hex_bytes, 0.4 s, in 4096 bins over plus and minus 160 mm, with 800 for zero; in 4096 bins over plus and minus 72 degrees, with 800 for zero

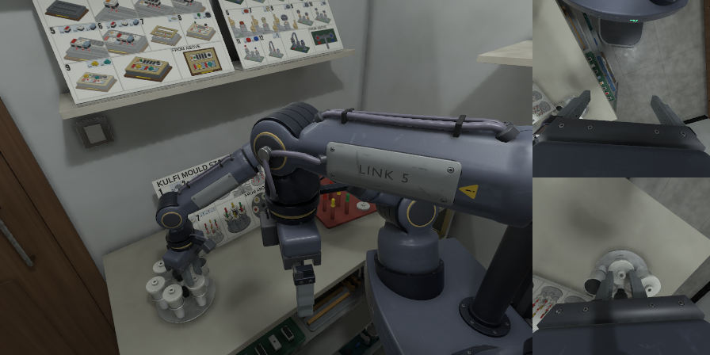R -249 600 516, 0 100 0, -39 0 -92, 28. L 16 351 296, 0 100 0, 11 0 -99, 110. Base. Camera 727, -4 51 86, 100 9 0

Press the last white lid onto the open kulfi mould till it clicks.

8EC484667804800803B8A8058017FE800800800000800800800
